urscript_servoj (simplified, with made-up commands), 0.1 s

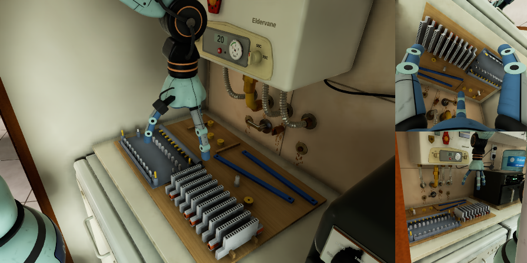R joints 13 6 114 2 55 -104, 393 -92 248, 0 0 -100, 0 100 0, 142, tips 0 -82 147, 71 41 147, -71 41 147. Torso joints 304. Base. Camera 119 -526 580, 50 69 -53, 82 -58 1
servoj([0.2337, 0.1102, 1.9827, 0.0283, 0.9520, -1.8198])
rq_move(0)
set_thumb([0.000, -0.082, 0.147])
set_index([0.071, 0.041, 0.147])
set_middle([-0.071, 0.041, 0.147])
set_torso([0.304])
set_base([0.000, 0.000, 0.0000])

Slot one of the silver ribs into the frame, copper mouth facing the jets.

servoj([0.2343, 0.1021, 1.9729, 0.0297, 0.9642, -1.8207])
set_torso([0.301])
set_base([0.000, 0.000, 0.0001])
